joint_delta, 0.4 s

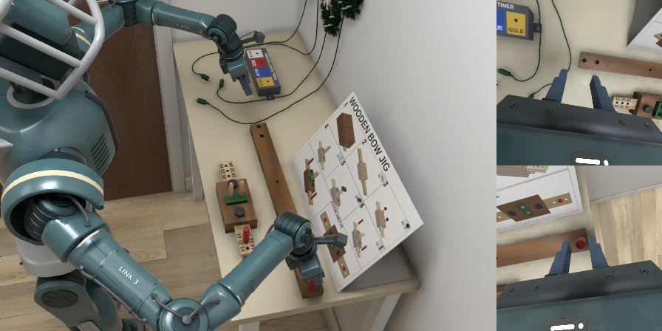R joints 63 49 -70 90 -120 73 40, 566 -284 93, 35 0 -94, 0 -100 0, 30. L joints 74 60 -73 101 -109 79 36, 530 303 176, 34 -3 -94, -8 -100 0, 40. Torso joints 502. Base. Camera 245 -873 1185, 16 65 -75, 98 -21 3

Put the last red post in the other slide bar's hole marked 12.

R476490492479481468499500
